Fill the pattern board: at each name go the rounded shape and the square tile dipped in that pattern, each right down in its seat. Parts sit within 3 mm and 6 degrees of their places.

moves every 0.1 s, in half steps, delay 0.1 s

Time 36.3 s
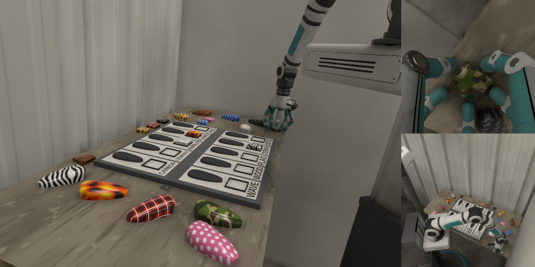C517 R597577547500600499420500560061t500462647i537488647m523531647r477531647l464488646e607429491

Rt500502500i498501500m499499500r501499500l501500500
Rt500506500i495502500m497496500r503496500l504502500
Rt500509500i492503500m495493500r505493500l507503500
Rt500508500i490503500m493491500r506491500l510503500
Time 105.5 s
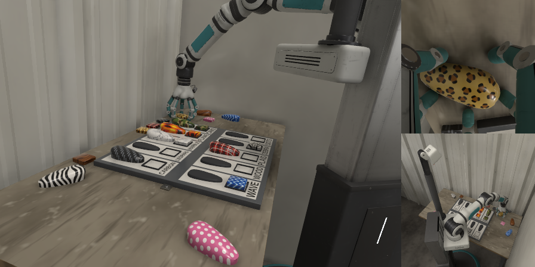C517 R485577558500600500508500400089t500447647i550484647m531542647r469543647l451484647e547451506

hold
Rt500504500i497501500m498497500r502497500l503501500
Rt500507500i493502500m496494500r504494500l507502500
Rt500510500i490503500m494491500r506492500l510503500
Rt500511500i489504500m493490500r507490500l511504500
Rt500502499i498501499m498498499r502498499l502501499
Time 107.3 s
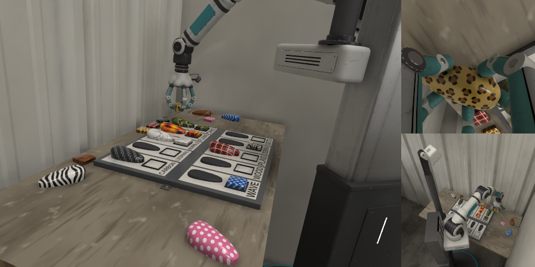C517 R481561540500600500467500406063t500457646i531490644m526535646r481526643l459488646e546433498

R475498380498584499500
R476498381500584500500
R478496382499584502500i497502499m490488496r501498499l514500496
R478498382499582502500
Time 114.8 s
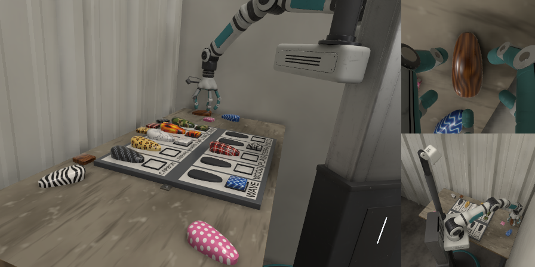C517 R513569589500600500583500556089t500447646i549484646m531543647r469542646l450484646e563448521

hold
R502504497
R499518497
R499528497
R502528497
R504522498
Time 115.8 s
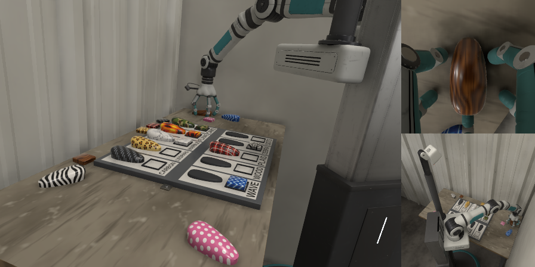C517 R513577589500600500583500556089t500447646i549484646m531543647r469542646l450484646e563455522

hold
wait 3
R504496498
hold
hold
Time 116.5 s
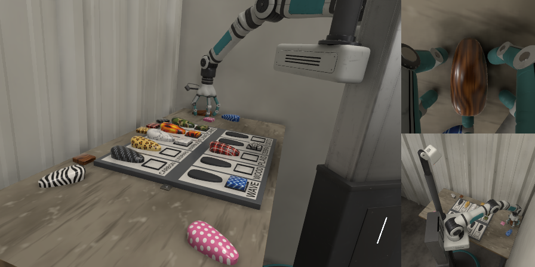C517 R513577589500600500583500556089t500447646i549484646m531543647r469542646l450484646e563454522

hold
Rt500503500i497501500m498497500r502497500l503501500
Rt500507500i494502500m496494500r504495500l506502500
Rt500510500i490503500m494492500r506492500l510503500
Rt500511500i489503500m493491500r507491500l511504500
Rt500502500i499500500m499499500r501499500l501501500
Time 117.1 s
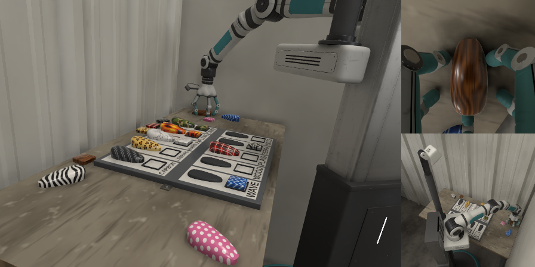C517 R513577589500600500583500556078t500453647i544486646m528538647r472538646l455485646e563454522

Rt500503499i494502499m497496499r504495499l504501499
Rt500507497i488503496m494492496r508489496l508503497
Rt500510497i485504495m492489496r510487495l513504496
R502490497l510503497
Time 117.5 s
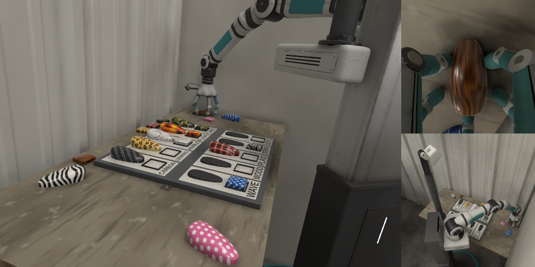C517 R513577589500600500583500556067t500457646i541488646m522530645r474536646l464488645e563454522

R502476497
R502458489500496500500i488501497m498498499l501500499
R504442476500488500500i488500497
R504438455500478500500
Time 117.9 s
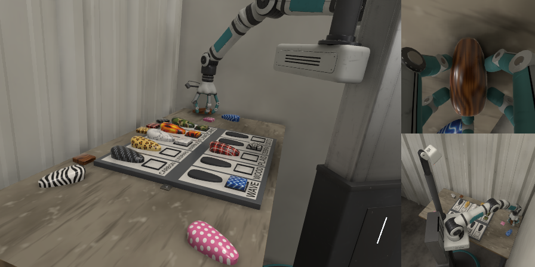C517 R513572588500600500582500557063t500457646i540489645m520526644r474535646l470490643e563450521

R502444432500466500500
R503462406500454500500
R504480385500442500500i488499497m498499499l501502500
R505492374498436499500
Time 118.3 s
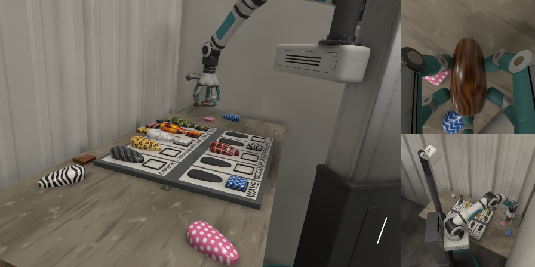C517 R513562574499600501566500575063t500457646i540489645m520526644r474535646l469490643e562431514

R506498369498434499500
R505500366498432499500
R505498366500432500500i488498497m497499499r508489497l501501500
R504496368500432500500
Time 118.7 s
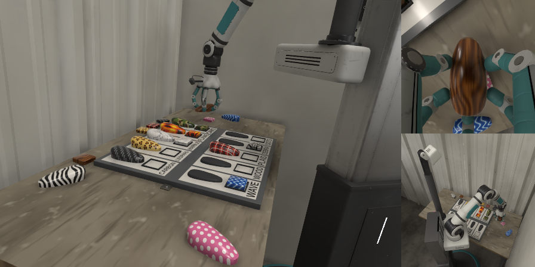C517 R513561546500600500522500598063t500457646i540489645m520526643r474535646l469490643e559418503

R506496369498432499500
R504498368498432499500
R505498366497434501500
R505498366497434501500i487497497
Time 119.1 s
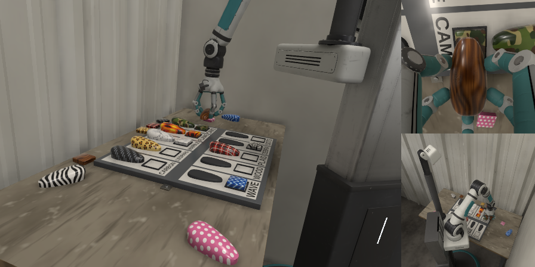C517 R514561514500600501465499594063t500457646i540488645m519527643r474535646l469490643e555408486

R506498369500432500500
R504498368500432500500
R505498366497434501500
R505498366497434501500
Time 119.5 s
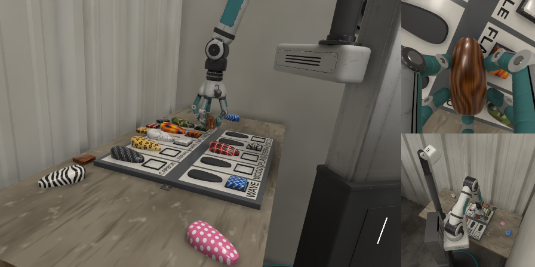C517 R514561485500600501424500565063t500457646i540488646m519527643r474535646l469490643e552404470

R504498368500432500500
R504498368500432500500
R504498368498432499500
R506500376498438499500
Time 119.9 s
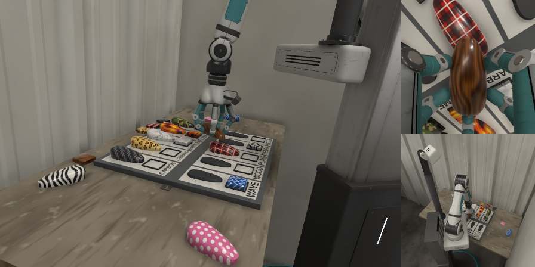C517 R515561456500600501402500519063t500457646i540488646m519527643r475535646l469490643e550402452

R504504390497444501500t500510497i487496497m498499499
R502516410497454501500
R501530433498466499500
R502534458498478499500
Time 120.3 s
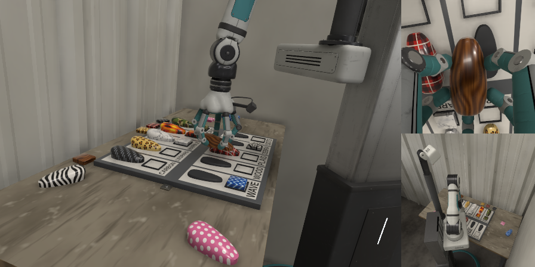C517 R515563436500600500401500483063t500457646i540488646m519527643r475535646l469490643e549404441

R502530479497488501500
R502520494
hold
Rm499499500r507490497l502501499
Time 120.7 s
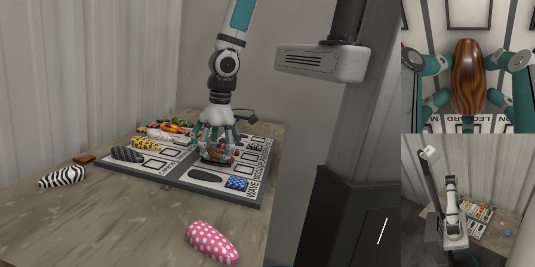C517 R516570430500600499404500472063t500457646i540487646m519527643r475534646l469490643e546409436

R502498501
hold
hold
hold
R499500502
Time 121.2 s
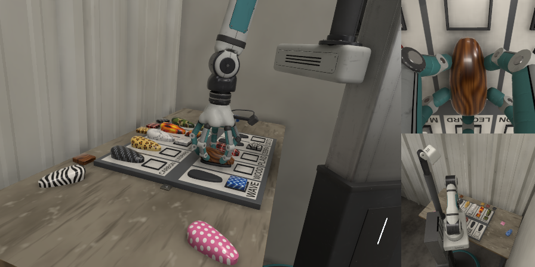C517 R515570430500600499404500472063t500457646i540487646m520527643r475535646l470490643e546409437

hold
R501498503
hold
hold
R502504501500502500500
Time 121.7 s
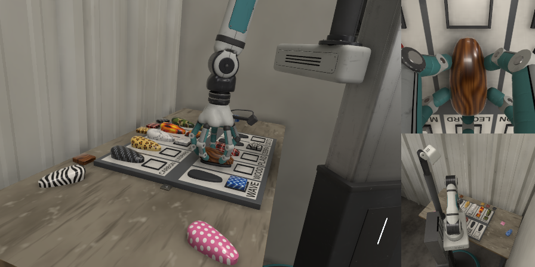C517 R515570430500600499404500472063t500457646i540487646m520527643r475535646l470490643e545410437

R502508501500506500500
R503510499
R503508499
R502506501
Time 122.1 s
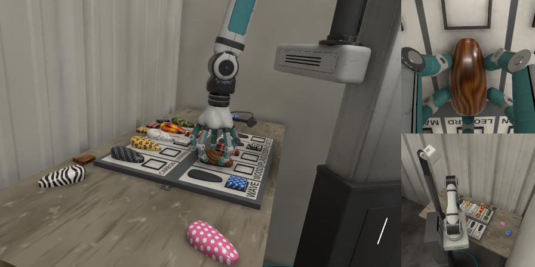C517 R515572430500600499403500475063t500457646i540487646m520527643r475535646l470490643e544411436

R502504501
hold
hold
hold
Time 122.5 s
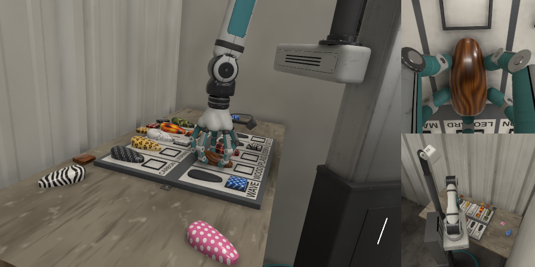C517 R515572430500600499403500475063t500457646i540488646m520527643r475535646l470490643e544412436

R502502501t500505499i493499499m500499500r503495499l501501500
Rt500499500i499500500m500499500r500499500l501500500
Ri501500500m500501500r500501500l499500500
R503498499t500499500i501499500m501501500
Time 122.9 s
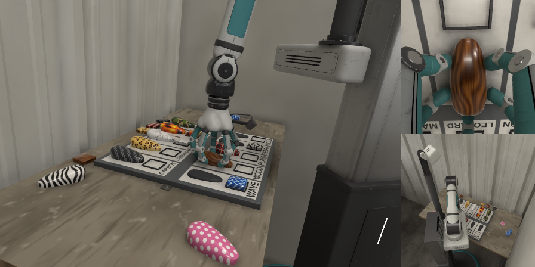C517 R515573430501600499403500475065t500456646i541488646m520527644r474536646l470490643e544412436

Rt500499500r500501500l498500500
R502494501i501498500m501501500r499500500l498499500
R502484501t500495500i505497500m503505500r497503499l495498500
R499472504t500491500i508495500m508511502r495506500l487496502
R491460513502502501500t500494501i506497501m508511503l486496503
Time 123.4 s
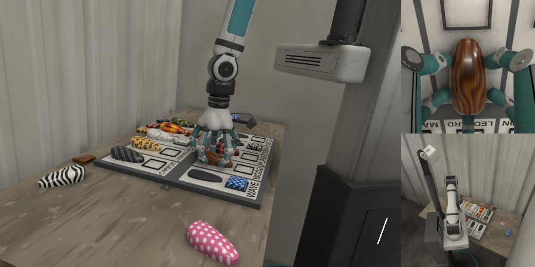C517 R515571430500600499403500475069t500454646i543487646m521529644r473537646l467489643e544411437

R481454526500506500500m507509503r498503501l488496503
R463462545500510500500t500501500m504505501
R446476563500514500500m502503500l496499501
R430488580500518500500
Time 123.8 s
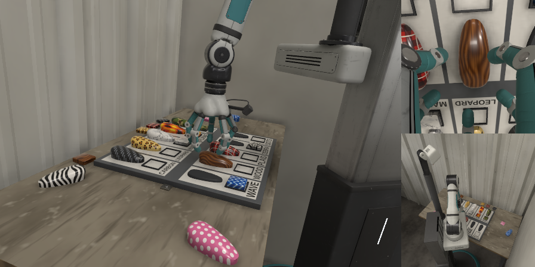C517 R509562437500600500402500480087t500448647i549484647m530540647r469542647l453485646e547406444

R419496593500522500500
R416498600500522500500
R416498600502522501500
R415498599502524501500
